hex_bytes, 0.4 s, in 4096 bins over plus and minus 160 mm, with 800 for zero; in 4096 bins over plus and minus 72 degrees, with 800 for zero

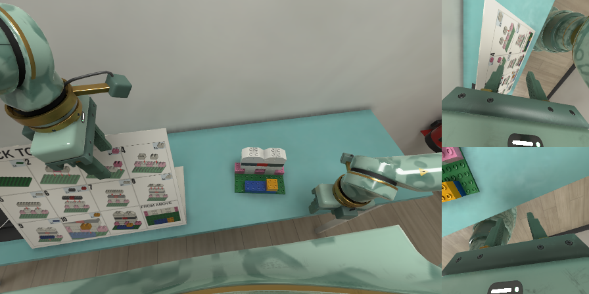R 275 548 153, 0 100 0, 100 0 -3, 48. L -211 317 178, 0 100 1, 26 1 -97, 48. Base. Head -9 57. Camera 620, 0 84 54, 100 0 0

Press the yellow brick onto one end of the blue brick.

done
